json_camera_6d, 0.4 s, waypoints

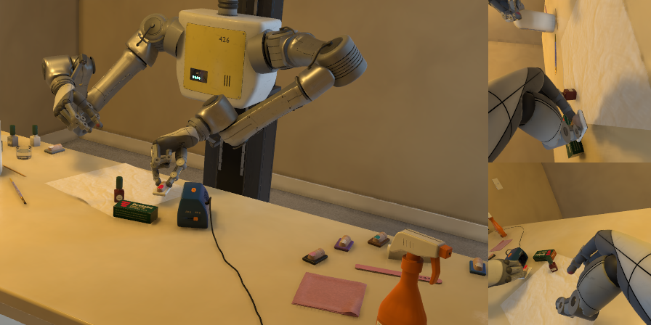R -400 -98 1747, 72 70 -1, -29 28 -92, 26, tips 14 21 134, 17 80 135, 7 47 80, -11 43 71. L -201 46 1639, -13 89 -44, 99 12 -6, 4, tips 16 -35 134, 18 -61 135, 7 -49 68, -11 -46 60. Camera 637, 8 -94 -32
{"right": {"position": [-0.400, -0.098, 1.747], "rotation": [0.633, -0.661, -0.402, -0.287, 0.282, -0.915], "gripper": 0.026, "thumb": [0.014, 0.021, 0.134], "index": [0.017, 0.080, 0.135], "middle": [0.007, 0.047, 0.080], "ring": [-0.011, 0.043, 0.071]}, "left": {"position": [-0.201, 0.046, 1.639], "rotation": [0.004, 0.448, 0.894, 0.991, 0.115, -0.062], "gripper": 0.004, "thumb": [0.016, -0.035, 0.134], "index": [0.018, -0.061, 0.135], "middle": [0.007, -0.049, 0.068], "ring": [-0.011, -0.046, 0.060]}}

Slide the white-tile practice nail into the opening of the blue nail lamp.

{"right": {"position": [-0.400, -0.098, 1.747], "rotation": [0.634, -0.661, -0.402, -0.287, 0.282, -0.915], "gripper": 0.026, "thumb": [0.014, 0.021, 0.134], "index": [0.017, 0.079, 0.135], "middle": [0.007, 0.047, 0.080], "ring": [-0.011, 0.043, 0.071]}, "left": {"position": [-0.202, 0.051, 1.617], "rotation": [-0.255, 0.438, 0.862, 0.956, -0.018, 0.292], "gripper": 0.000, "thumb": [0.018, -0.051, 0.129], "index": [0.020, -0.048, 0.130], "middle": [0.007, -0.048, 0.068], "ring": [-0.011, -0.045, 0.061]}}
